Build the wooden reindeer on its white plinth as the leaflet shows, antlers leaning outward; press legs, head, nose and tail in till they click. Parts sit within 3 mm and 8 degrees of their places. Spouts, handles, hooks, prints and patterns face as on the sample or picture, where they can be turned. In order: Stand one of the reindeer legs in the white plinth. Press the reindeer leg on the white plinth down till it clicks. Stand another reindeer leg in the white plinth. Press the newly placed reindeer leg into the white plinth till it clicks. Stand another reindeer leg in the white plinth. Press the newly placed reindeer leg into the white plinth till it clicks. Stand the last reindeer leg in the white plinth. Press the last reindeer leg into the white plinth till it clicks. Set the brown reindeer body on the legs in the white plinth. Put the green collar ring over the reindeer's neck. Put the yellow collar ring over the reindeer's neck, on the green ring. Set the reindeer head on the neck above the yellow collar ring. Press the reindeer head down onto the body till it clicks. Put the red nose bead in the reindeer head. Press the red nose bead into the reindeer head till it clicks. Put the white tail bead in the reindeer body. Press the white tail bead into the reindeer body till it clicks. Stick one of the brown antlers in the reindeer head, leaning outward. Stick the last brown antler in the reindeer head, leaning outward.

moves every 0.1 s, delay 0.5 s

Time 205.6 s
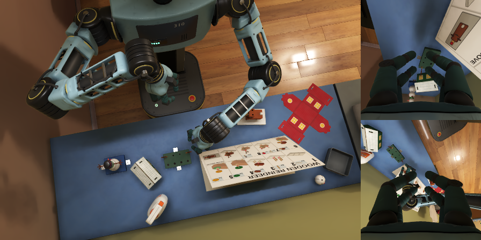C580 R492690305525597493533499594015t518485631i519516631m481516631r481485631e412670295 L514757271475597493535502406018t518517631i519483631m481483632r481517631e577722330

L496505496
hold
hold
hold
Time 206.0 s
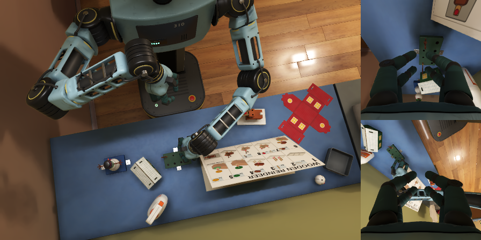C580 R492690305525597493533499594015t518485631i519516631m481516631r481485631e412670295 L506763264473596496521501402017t518517631i519484631m481484632r481516631e569721326

hold
hold
hold
L501502501
L501505501
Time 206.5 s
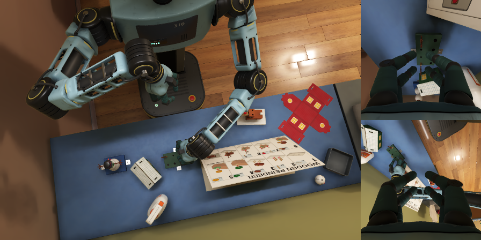C580 R492690305525597493533499594015t518485631i519516631m481516631r481485631e412670295 L504765262473596495519500402016t518517631i519484631m481484632r481516631e566721325

L502510501499500501500
L502514501
L501516501
L501517501
L500515501
L500514501
L500511501
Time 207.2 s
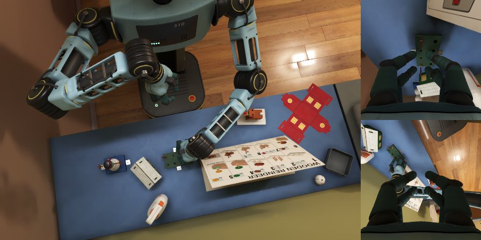C580 R492690305525597493533499594015t518485631i519516631m481516631r481485631e412670295 L505767262472596495519500402016t518517631i519484631m481484632r481516631e566722325

L500508501
hold
hold
hold
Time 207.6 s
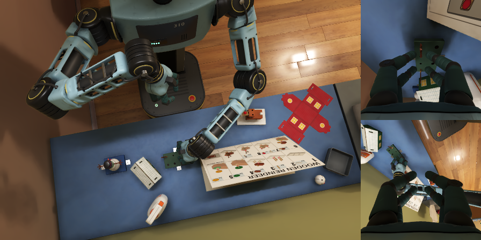C580 R492690305525597493533499594015t518485631i519516631m481516631r481485631e412670295 L505773262472596494519500402016t518517631i519484631m481484632r481516631e566724327

hold
hold
hold
hold
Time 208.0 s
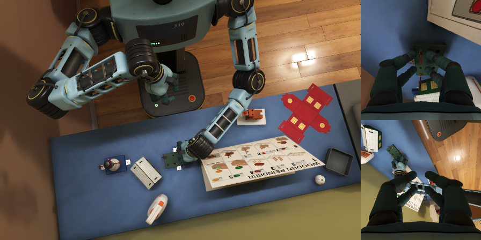C580 R492690305525597493533499594015t518485631i519516631m481516631r481485631e412670295 L505776262472596494519500402016t518517631i519484631m481484632r481516631e565725327

L500500501500501500500t500494500i500505500m500506500r500495500
L500501501
Lt500494500i500505500m500506500r500495500
L500501502501500500500t500494500i500505500m500506500r500495500
Lt500494500i500505500m500506500r500495500
Lt500494499i500505500m500506499r500495500
Lt501499499i500500499r500495500
L500501501500500500500t501496498i500505498m500504498r500497499
L500501501t501493497i500510496m500508496r500493496
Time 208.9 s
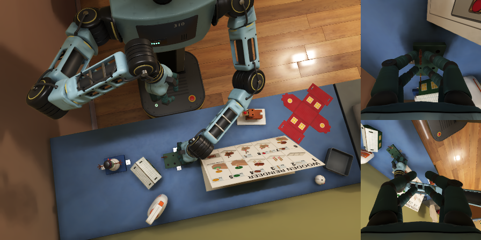C580 R492690305525597493533499594015t518485631i519516631m481516631r481485631e412670295 L505776262472596494518500402007t518512632i519488631m481489632r481512631e565724327

Lt500490496i500515494m500513494r500488494
Lm500513494r500488494
hold
Lm500512494
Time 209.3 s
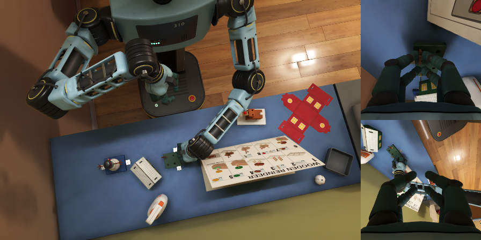C580 R492690305525597493533499594015t518485631i519516631m481516631r481485631e412670295 L505776262472596495518500402002t518508632i519490632m481494631r481507632e565724327

hold
hold
L500499501
L500498501
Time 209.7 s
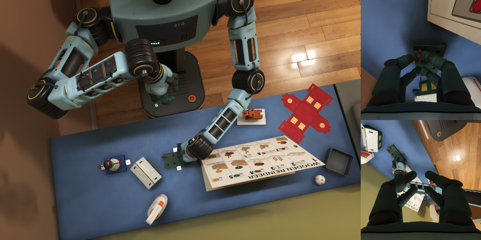C580 R492690305525597493533499594015t518485631i519516631m481516631r481485631e412670295 L505776262472596495518500402000t518507631i519491631m481495631r481507631e565724327

L500495501
L500492501t500494497i500510495m500508496r500493496
L500486501t500496499i500507497m500505498r500496498
L500481501
L501476501
L501475501i501507497
L501478501
L500483501
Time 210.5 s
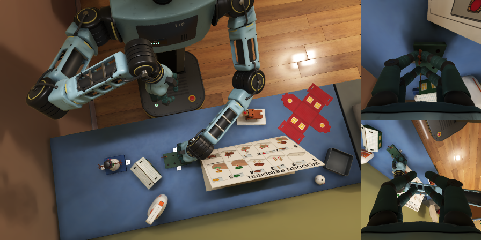C580 R492690305525597493533499594015t518485631i519516631m481516631r481485631e412670295 L505775262472596495518500402000t518507631i519491631m481495631r481507631e565724327

L500489501
L500495501
hold
hold
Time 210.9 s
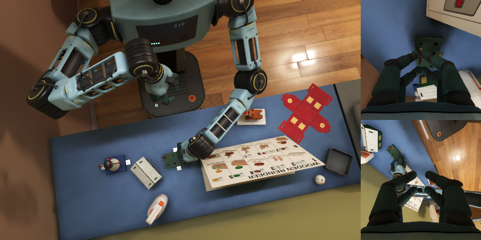C580 R492690305525597493533499594015t518485631i519516631m481516631r481485631e412670295 L505768262472596495518500402001t518508632i519491631m481495631r481508631e567722326

hold
hold
hold
L504497504500498500500
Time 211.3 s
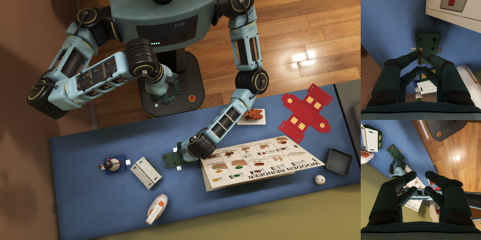C580 R492690305525597493533499594015t518485631i519516631m481516631r481485631e412670295 L505764262472596495518500402001t518507632i519491631m481495631r481508631e567720325

L509494508501495499500
L518489515502490499500
L526485520502486498500e523505513
L533482525503482498500t500495498i501508497
L539480528503479498500t500494497i501509496m500507496r500493497
L542479529504477498500t500493497i501511495m500508496r500492496
L543480528504477498500i501512494m500510495r500491495
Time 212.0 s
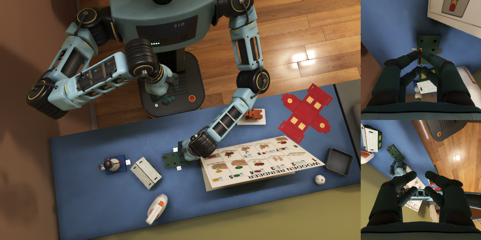C580 R492690305525597493533499594015t518485631i519516631m481516631r481485631e412670295 L507763263473596495522501402001t518507632i519491631m481495631r481508631e568720325

L543481527504477498500t500492496i501514494m500511495r500489495
L543483525504477498500t500491496i501515493m500512494r500488495
L542484524503476498500i501514493
L542486523503476498500i501514493
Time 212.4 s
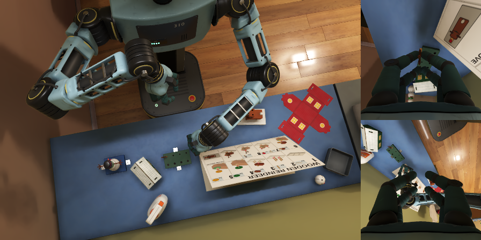C580 R492690305525597493533499594015t518485631i519516631m481516631r481485631e412670296 L520756273477597491546503411000t518507631i519491631m481495631r481507631e581722333

L542487523502476499500i501514493
L542488522502476499500i501514493
L542488521502476499500i502514493
L542489521502476499500i502514493
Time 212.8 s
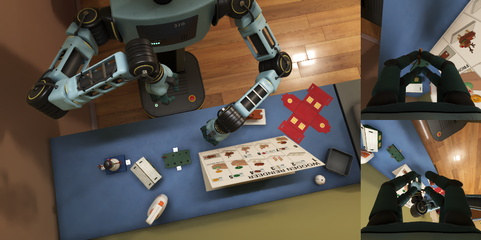C580 R492690305525597493533499594015t518485631i519516631m481516631r481485631e412670296 L535750281481598489568505427000t518507631i519491631m481496630r481507630e592721342

L541490520501476499500i502514493
L541490520501476499500i502514493
L541491520500476499500i502514493
L539492521500477500500i502514493
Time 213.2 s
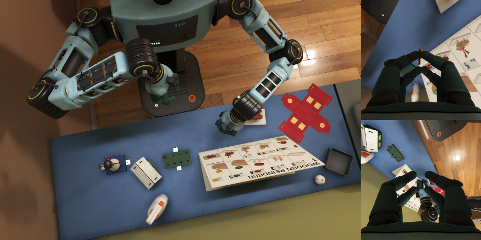C580 R493690305525597493533499594015t518485631i519516631m481516631r481485631e412670295 L548746287485598486584505447000t518507631i519491631m481496630r481507631e599719350

L536497520500479500500t500493497i502512495m500510496r500491496
L531503517500481500500t500495498i502508497m500506497r500494497
L523510513500486500500t500496498i502507497m500504498r500496498
L515514509500490500500i502507497
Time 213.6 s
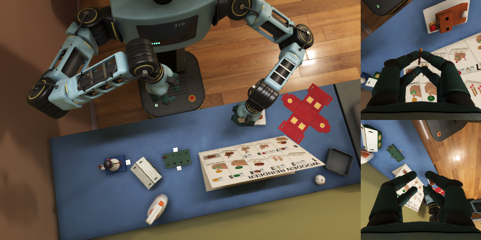C580 R493690305525597493533499594015t518485631i519516631m481516631r481485631e412671295 L563743294491598483596505473000t518507631i519491631m481496630r481507631e607714362

L507515506i502508497
L502513503i502508497
L500509502i502508497
Li502508497m500505498
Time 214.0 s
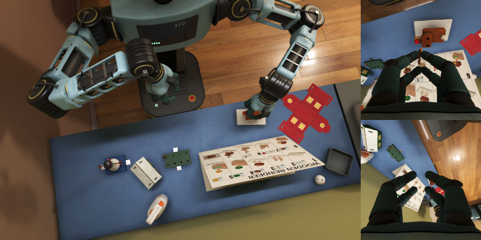C580 R493690306525597493533499594015t518485631i519516631m481516631r481485631e412671295 L575742300495598481600505498000t518507631i519491631m481495631r481507631e613706375

Li502508497
Li502508497
Li502508497
Lt500496499i502508497
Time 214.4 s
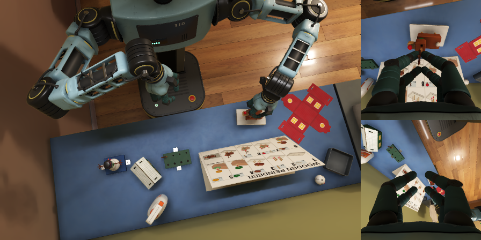C580 R493690305525597493533499594015t518485631i519516631m481516631r481485631e412671295 L578747302496598481600505504001t518507631i519491631m481495631r481508631e615702380

Li502508497
Li502508497
Lt500495498i502507497
Li502507497
Li502507497
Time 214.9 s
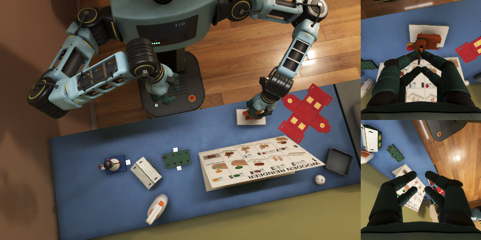C580 R493690305525597493533499594015t518485631i519516631m481516631r481485631e412670295 L578748302496598481600505504001t518507631i519491631m481495631r481508631e615702380

Li503507497
Li503507497
L498499500i503508497
Li503508497
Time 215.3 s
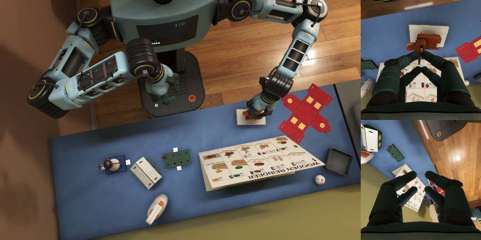C580 R493690305525597493533499594015t518485631i519516631m481516631r481485631e412670295 L578748302496598481600505504001t518508632i519491631m481495631r481508631e615702380

L498499500i503508497
Li503508497
Li503508497
Li503508497
Li503508497
Li503508497
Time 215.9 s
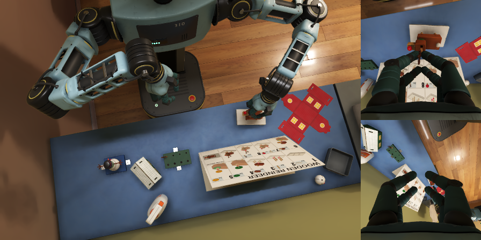C580 R493690305525597493533499594015t518485631i519516631m481516631r481485631e412670295 L578748302496598481600505504001t518508632i519491631m481495631r481508631e614702380

Li503508497
Li503508497
Li503508497
Li503508497
Li503508496
Li503508496
Li503508497
Li503507497
L500501501500500501500i503507497
L500503501499500503500i503508497
L501505501499500504500i503508497
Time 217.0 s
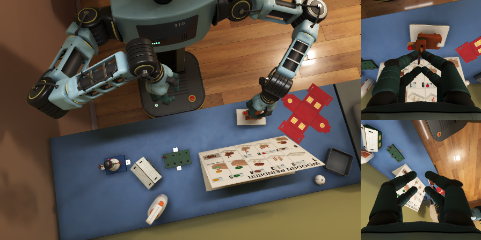C580 R493690305525597493533499594015t518485631i519516631m481516631r481485631e412670295 L578748302496598481600505504001t518508632i519491631m481495631r481508631e614702380

L501507501500500504500i503508497
L501507501i503508497
L500507501i503508497
L499505501i503508497
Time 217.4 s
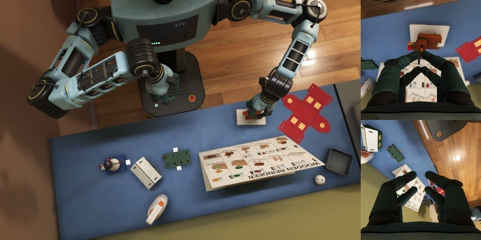C580 R493690305525597493533499594015t518485631i519516631m481516631r481485631e412670295 L578748301495598481600506504001t518507632i519491631m481495631r481508631e615702380

L499503501i503508497
Li503508497
Li503508497
L499500501i503508497
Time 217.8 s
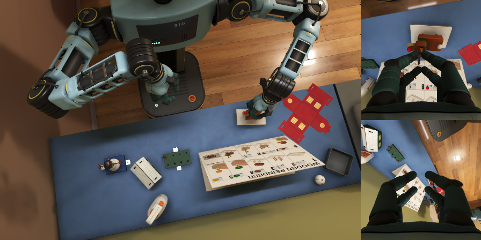C580 R493690305525597493533499594015t518485631i519516631m481516631r481485631e412670295 L578751302491598481599510504001t518508632i519491631m481495631r481508631e615701382

Li503508497
Li503508497
Li503508497
Li503508497
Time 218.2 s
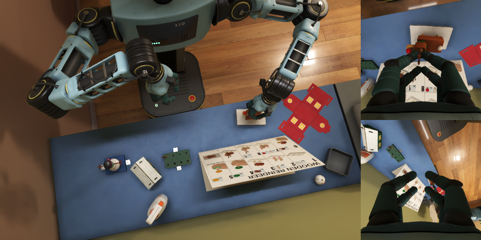C580 R493690306525597493533499594015t518485631i519516631m481516631r481485631e412670295 L578752302491598481599510504001t518507631i519491631m481495631r481508631e615701382

Li503508497
Li503508496
Li503508496
Li503508497
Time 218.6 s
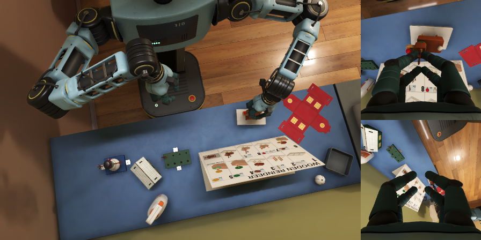C580 R493690305525597493533499594015t518485631i519516631m481516631r481485631e412671295 L578752302491598481599510504001t518507631i519491631m481495631r481508631e615701382

Li503507497
Li503507497
Li503508497
Li503508497
Li503508497
Li503508497
Li503508497
Li503508497
L499500501t500493497i503512495m500510496r500491496
L499502501t500489495i503518491m500515492r500485493
L499504501i503518491m500515492
L500506501i503518491m500515492r500485492
L500507501i503518491
L500508501t500487493i503521488m500518489r500482490
L500508501t500484492i503524486m500522487r500478488
L499508501t500483491i502528483m500524484r500475485
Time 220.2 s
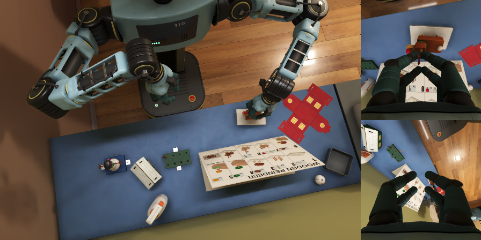C580 R493690305525597493533499594015t518485631i519516631m481516631r481485631e412670295 L578752302491598481599510504000t518507631i519491631m481496631r481507630e615701382

L499506500t500482490i502532479m500527481r500473482
L499504500t500480489i502534476m500530478r500470479
L499502499t500478487i500535476m500531477r500469478
L499500499
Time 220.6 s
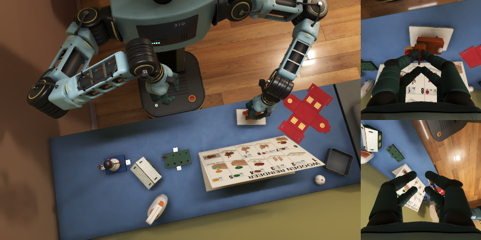C580 R493690306525597493533499594015t518485631i519516631m481516631r481485631e412670295 L578754302491598481599510504000t518506630i519491631m481496630r481507630e615701382

L499499499
hold
L499499500
hold
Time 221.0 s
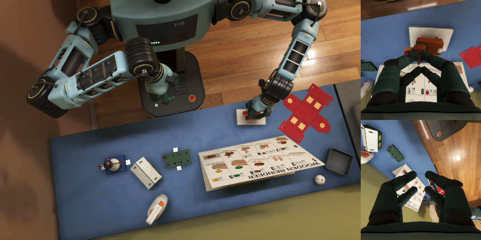C580 R492690306525597493533499594015t518485631i519516631m481516631r481485631e412671295 L578754302491598481599510504000t518505630i519491631m481496630r481506630e615702382

Lt501481489i500532480m500528480r500472481
L499499501t501486493i500524487m500520487r500480488
Lt500490496i500518492m500514492r500486493
hold
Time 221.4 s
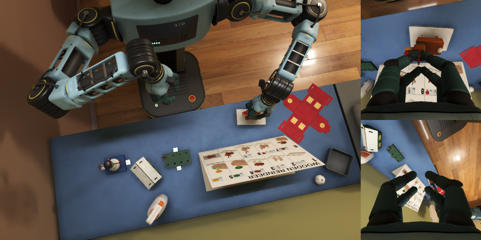C580 R493690305525597493533499594015t518485631i519516631m481516631r481485631e412671295 L578754302491598481599510504000t518505630i519491631m481496630r481506630e614702382

hold
Lt500494497i500509496m500508496r500492496
L499499500t501500500i500500499m500501500r500499500
Lt500502500i500498500m500498500r500502500
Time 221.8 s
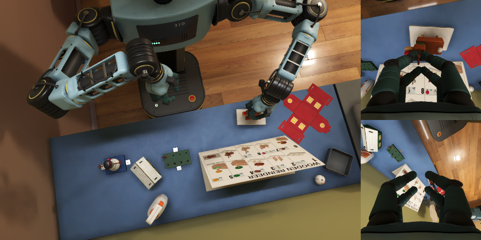C580 R493690305525597493533499594015t518485631i519516631m481516631r481485631e412670295 L578754301491598481599510504000t519505630i519491631m481496630r481506630e615702382

Lt500504500i500496500m500496500r500504500
L499498501t500509500i500493500m500490500r500507500
L499495501t500510500i500493499r500507500
L499490501t500507500i500497499
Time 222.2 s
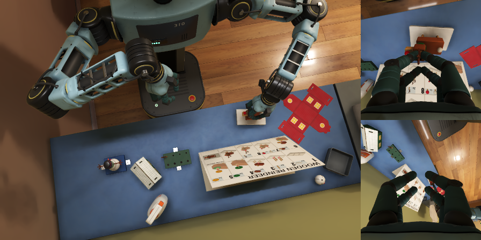C580 R493690305525597493533499594015t518485631i519516631m481516631r481485631e412670295 L578754302491598481599510504000t518506631i519490632m481495630r481507630e615702382

L499484501t500502500m500496500
L498476500i500501500r500502500
L495470499500502500500
L487469495500505500500
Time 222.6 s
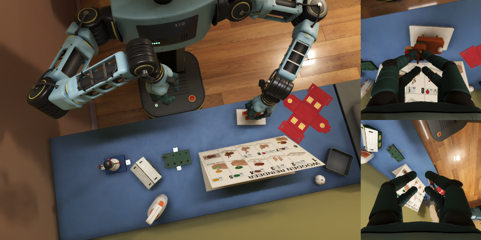C580 R493690305525597493533499594015t518485631i519516631m481516631r481485631e412670295 L578754301491598481599510504008t519510631i519486632m481491631r481510631e615702382

L477471491500509499500
L466478485500514498500
L456484481500518498500
L449492478500521498500
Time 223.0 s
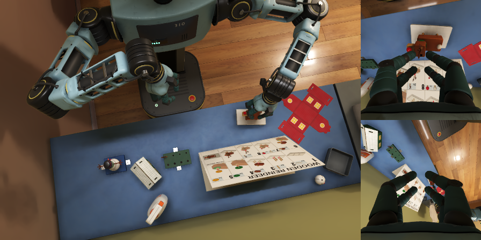C580 R493690305525597493533499594015t518485631i519516631m481516631r481485631e412670295 L578749301491598481599510504017t519517631i519483631m481484631r481516631e615701381

L446497477500522498500e476514445
L446501476499523498500e478501449
L446504476499523498500e477498453
L447508476499523499500
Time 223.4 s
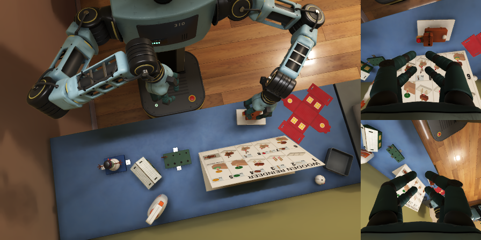C580 R493690306525597493533499594015t518485631i519516631m481516631r481485631e412670295 L572739299490598482599509495017t519516631i519483631m481484631r481516631e613707373

L447511476499522499500
L447514476499522499500
L446517477499522499500
L446519477499523500500
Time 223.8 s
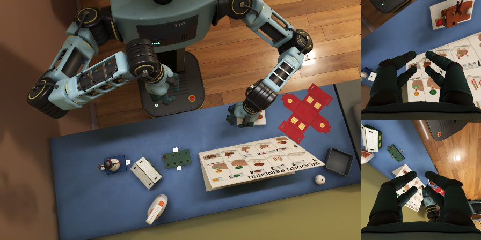C580 R493690305525597493533499594015t518485631i519516631m481516631r481485631e412670295 L552738289488598485594506466016t519516631i519483631m481484631r481516631e603712350

L446521476498523500500
L447522476498523501500
L447524476498522500500
L447525476498522501500
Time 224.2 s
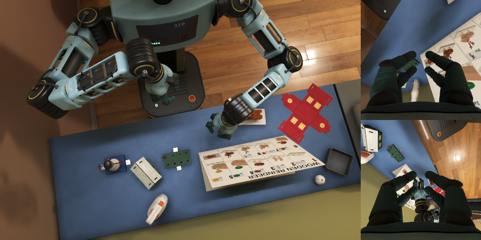C580 R493690305525597493533499594015t518485631i519516631m481516631r481485631e412670295 L534742281487598489582504442016t519516631i519483631m481484631r481516631e590714336

L446525475497522501500
L447525475497522501500
L448525476497521501500
L453524479497519501500
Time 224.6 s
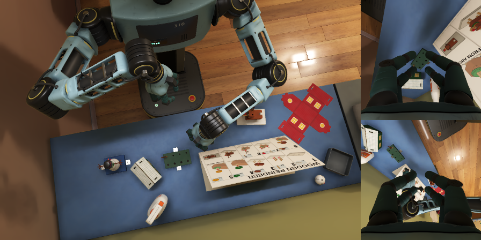C580 R492690305525597493533499594015t518485631i519516631m481516631r481485631e412670295 L515749273485599492562503422016t519516631i519483631m481484631r481516631e576715326

L461522483497516502500
L473517488498512502500
L484512493498507501500
L492507497499503501500
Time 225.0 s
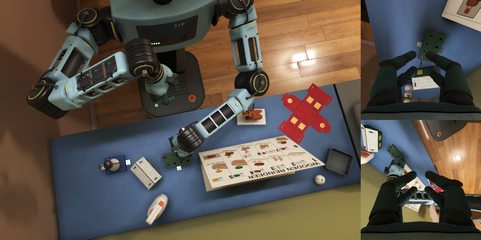C580 R492690305525597493533499594015t518485631i519516631m481516631r481485631e412670295 L496757264483598495539502408016t519516631i519483631m481484631r481516631e557713319

hold
L500501500
hold
L501500501
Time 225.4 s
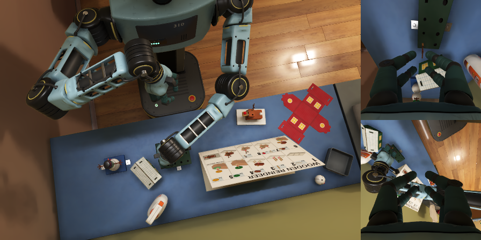C580 R492690305525597493533499594015t518485631i519516631m481516631r481485631e412670295 L484764259482598497522501403016t519516631i519483631m481484631r481516631e545711317

hold
hold
hold
hold
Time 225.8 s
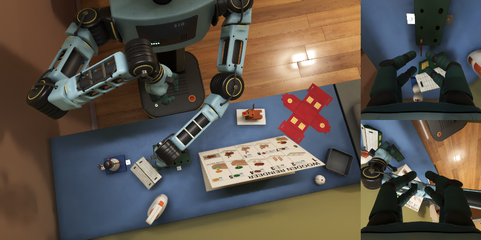C580 R492690305525597493533499594015t518485631i519516631m481516631r481485631e412670295 L481766257481598496520500402016t519516631i519483631m481484631r481516631e542711317

L502499501
hold
hold
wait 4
L501502502
